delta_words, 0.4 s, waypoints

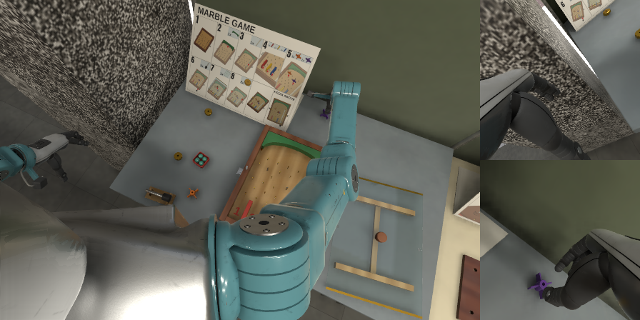R 327 751 532, 0 100 0, 49 0 87, 17, tips 15 24 124, 16 69 125, 6 43 74. L -473 681 292, 0 100 0, -24 0 -97, 96, tips 15 12 123, 21 -106 124, 4 -106 125. Base. Camera 808, 1 92 40, 100 -1 0

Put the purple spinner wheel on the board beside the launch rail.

R down 6 tipaway 0 open 1t500499500i500500500m500500500 L right 0 B500500500
